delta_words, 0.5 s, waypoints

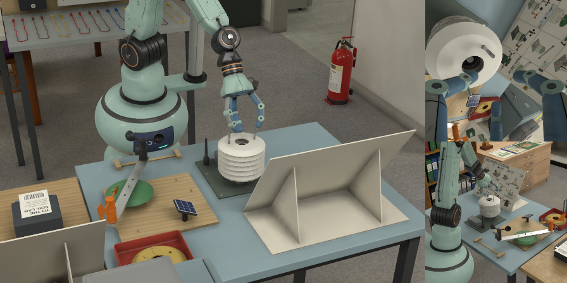R 90 773 1460, 21 84 -50, 29 -54 -79, 61, tips 0 -40 147, 33 19 147, -33 19 147. Base. Camera 979, 0 49 87, 100 0 0

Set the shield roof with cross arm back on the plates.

R left 76 up 30 near 17 tipaway 1 ccw 23 tipleft 14 open 81t500458499i538522499m462521499 B500500500
